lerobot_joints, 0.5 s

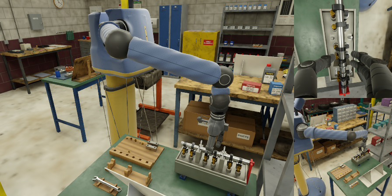R joints 91 40 -109 75 -70 11 32, 889 -343 175, -3 11 -99, -9 99 11, 44, tips 0 -33 176, 15 33 178, -15 33 178. Torso joints 889. Camera 1124 -1098 763, -59 70 -41, 77 64 -2
{"j1.pos": 91.5, "j2.pos": 39.5, "j3.pos": -109.3, "j4.pos": 75.5, "j5.pos": -69.8, "j6.pos": 11.3, "j7.pos": 31.6, "grip.pos": 29, "thumb_x.pos": 0.0, "thumb_y.pos": -33.5, "thumb_z.pos": 176.4, "index_x.pos": 15.2, "index_y.pos": 32.6, "index_z.pos": 177.8, "middle_x.pos": -15.2, "middle_y.pos": 32.8, "middle_z.pos": 178.0, "t1.pos": 888.8}

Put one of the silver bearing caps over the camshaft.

{"j1.pos": 97.5, "j2.pos": 44.6, "j3.pos": -111.6, "j4.pos": 87.5, "j5.pos": -71.2, "j6.pos": 10.7, "j7.pos": 52.1, "grip.pos": 46, "thumb_x.pos": 0.0, "thumb_y.pos": -48.2, "thumb_z.pos": 176.4, "index_x.pos": 15.2, "index_y.pos": 47.1, "index_z.pos": 177.8, "middle_x.pos": -15.2, "middle_y.pos": 45.8, "middle_z.pos": 178.0, "t1.pos": 888.0}
